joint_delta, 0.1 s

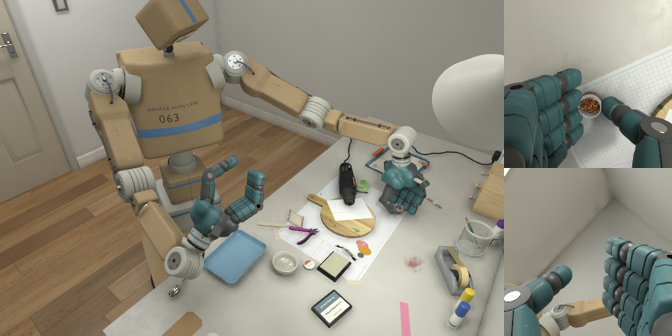R joints 56 6 39 141 -97 54, 609 20 1106, -25 72 65, 46 68 -57, 43, tips 0 -36 180, 43 33 184, 14 33 184, -14 33 184, -43 33 184. L joints 49 47 41 34 -85 67, 648 626 784, 17 11 -98, -4 -99 -12, 24, tips 0 31 181, 43 -18 184, 14 -19 184, -14 -18 184, -43 -18 184. Torso joints 418. Camera 1215 -252 1605, -72 36 -59, 44 90 0

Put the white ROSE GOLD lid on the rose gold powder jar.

R500500500500500500501t500499500i500500500m500500500r500500500l500500500 L502500500499498500485t500498500i500506499m500496499r500502499l500506499
